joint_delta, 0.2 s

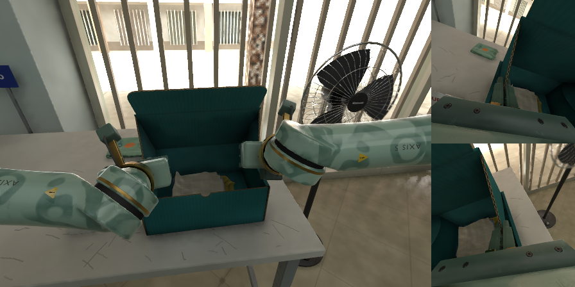R joints 124 43 -103 124 -162 95 67, 605 -163 177, 80 -3 -59, -8 -100 -6, 3. L joints 116 28 -102 122 62 -110 142, 615 89 179, 93 4 -37, 8 -99 8, 2. Torso joints 187. Base. Head -8 30. Camera 227 -13 444, 86 -12 -50, -14 -99 0

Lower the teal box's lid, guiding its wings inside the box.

R529495453513491472540497 L488505489510464505507498 B500500500
